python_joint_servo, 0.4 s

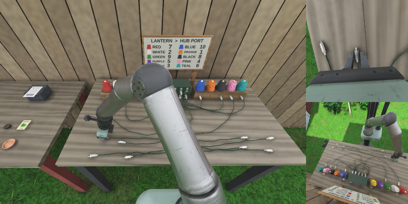R joints -30 43 21 103 -8 25 -38, 405 427 19, 1 26 -96, 100 -2 0, 19. Torso joints 491. Base. Head 0 46. Camera 13 150 704, 70 0 -72, 0 -100 0
arm.servo_j([-0.518, 0.744, 0.362, 1.805, -0.131, 0.438, -0.670])
arm.gripper.move(0.019)
torso.move(0.491)
base.move(0.000, 0.000, 0.000)
head.move(0.000, 0.799)

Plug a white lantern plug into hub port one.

arm.servo_j([-0.518, 0.751, 0.360, 1.804, -0.133, 0.434, -0.671])
arm.gripper.move(0.000)
